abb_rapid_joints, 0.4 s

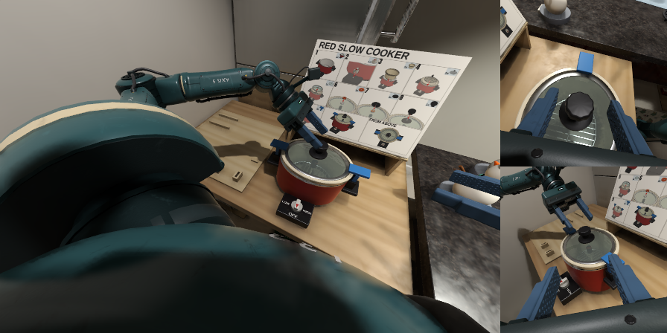R joints 36 26 -19 117 -90 75 -29, 430 -33 279, 12 94 -31, 99 -13 0, 60. L joints 60 76 -58 112 -59 51 -46, 455 216 218, 30 -76 -58, -93 -37 0, 60. Torso joints 459. Base. Head 50 49. Camera 79 60 504, 42 51 -75, 77 -64 0
T_ROB_R: MoveAbsJ [36.0,26.2,-18.8,116.7,-89.9,74.5,-28.5], vmax, fine, tool0;
T_ROB_R: g_MoveTo 59.6;
T_ROB_L: MoveAbsJ [59.5,76.1,-58.3,112.4,-59.4,51.1,-46.1], vmax, fine, tool0;
T_ROB_L: g_MoveTo 60.1;
Set_torso [458.6];
Set_base [0.0,0.0,0.0];
Set_head [50.2,48.6];

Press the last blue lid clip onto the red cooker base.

T_ROB_L: MoveAbsJ [57.1,73.3,-60.0,111.6,-62.5,47.8,-46.6], vmax, fine, tool0;
Set_base [0.0,-0.1,0.0];
